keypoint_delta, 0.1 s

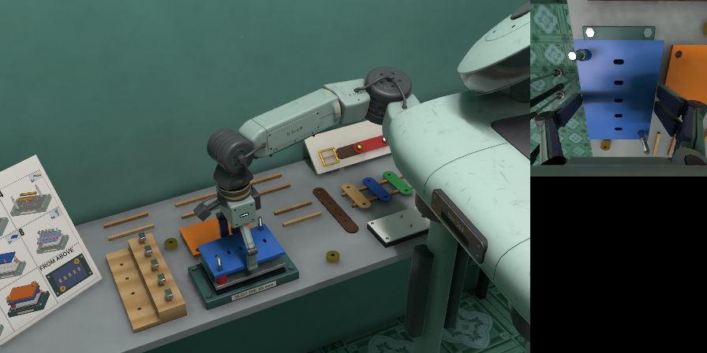R -94 915 1069, 1 100 1, -41 0 91, 110. Base. Camera 1774, -3 57 82, 100 5 0

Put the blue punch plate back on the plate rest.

R500500500492501519509501482 B500500500
